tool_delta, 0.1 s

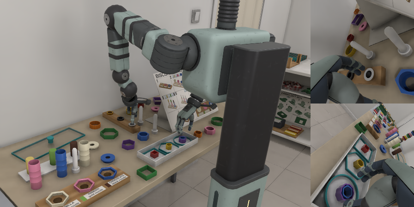R 168 617 1219, -1 100 -2, -78 -2 -63, 47, tips 13 9 105, 20 69 106, 6 69 105, -9 34 55. L -69 591 1260, 1 100 -1, -4 -1 -100, 66, tips 13 0 105, 20 -79 105, 5 -79 105, -8 -34 55. Base. Camera 681, 2 38 93, 100 -5 0

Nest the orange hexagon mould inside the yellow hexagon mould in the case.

R496451503501499511500t500500500i500500500m500500500r500500500 L500500500500500500499t500500500i500500500m500500500r500500500 B500500500
